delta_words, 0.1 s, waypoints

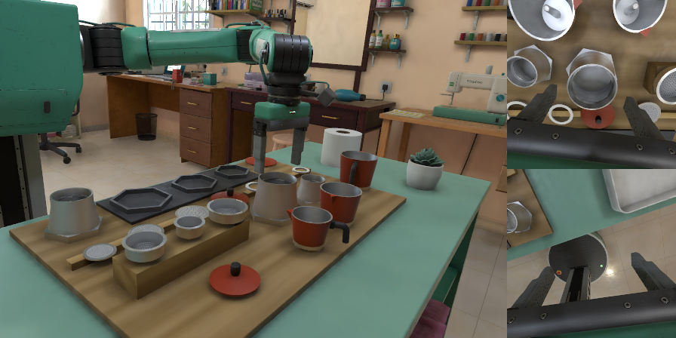R -520 70 498, 0 100 -1, -74 0 -67, 110. L 63 208 697, 0 100 0, -74 0 -67, 96. Base. Camera 337, 2 31 95, 100 -6 0

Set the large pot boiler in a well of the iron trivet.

R near 1 tipaway 0 L down 5 near 1 tipaway 0 B500500500
